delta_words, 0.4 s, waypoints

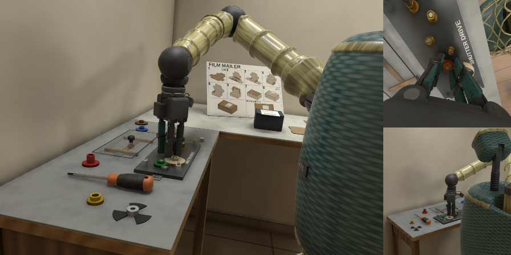R -39 256 743, 1 100 1, 59 0 -81, 24. Base. Camera 293, 2 25 97, 100 -9 0

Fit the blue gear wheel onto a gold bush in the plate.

R left 7 up 47 away 15 open 14
